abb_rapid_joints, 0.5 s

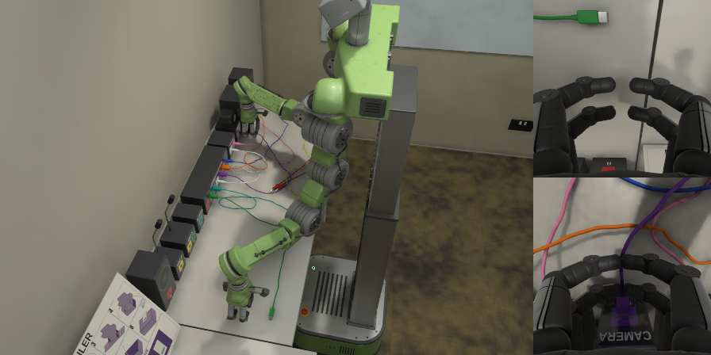R joints 21 6 31 64 130 132 21, 484 -356 889, -8 0 -100, 1 100 0, 0, tips 19 -7 131, 18 6 132, -18 8 131, -18 -8 131. L joints 61 -5 33 82 124 142 -26, 276 543 925, 0 0 -100, -1 100 0, 13, tips 19 15 130, 18 -15 131, -18 -15 130, -18 15 131. Torso joints 819. Base. Camera -31 1261 2249, 20 -69 -70, -97 -24 -4
T_ROB_R: MoveAbsJ [20.7,5.5,30.6,63.8,130.4,131.7,21.3], vmax, fine, tool0;
T_ROB_R: g_MoveTo 0.0;
T_ROB_R: Set_thumb [18.7,-7.1,131.4];
T_ROB_R: Set_index [18.4,6.4,131.9];
T_ROB_R: Set_middle [-18.4,7.9,130.5];
T_ROB_R: Set_ring [-18.4,-7.8,130.5];
T_ROB_L: MoveAbsJ [60.7,-4.8,33.2,81.8,124.3,142.3,-26.1], vmax, fine, tool0;
T_ROB_L: g_MoveTo 13.2;
T_ROB_L: Set_thumb [18.7,14.6,130.1];
T_ROB_L: Set_index [18.4,-14.6,130.6];
T_ROB_L: Set_middle [-18.4,-14.7,130.3];
T_ROB_L: Set_ring [-18.4,14.8,130.6];
Set_torso [818.8];
Set_base [0.0,0.0,0.0];

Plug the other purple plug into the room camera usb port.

T_ROB_R: MoveAbsJ [20.1,8.9,28.5,61.4,131.8,129.6,23.4], vmax, fine, tool0;
T_ROB_R: Set_thumb [18.7,4.9,122.4];
T_ROB_R: Set_index [18.4,-11.6,118.9];
T_ROB_R: Set_middle [-18.4,-8.1,119.5];
T_ROB_R: Set_ring [-18.4,8.2,119.6];
T_ROB_L: MoveAbsJ [60.5,-4.6,33.0,81.6,124.2,142.3,-25.8], vmax, fine, tool0;
T_ROB_L: g_MoveTo 13.5;
T_ROB_L: Set_thumb [18.7,14.8,130.2];
T_ROB_L: Set_index [18.4,-14.8,130.7];
T_ROB_L: Set_middle [-18.4,-15.0,130.4];
T_ROB_L: Set_ring [-18.4,15.1,130.8];
Set_base [-0.2,0.0,0.0];
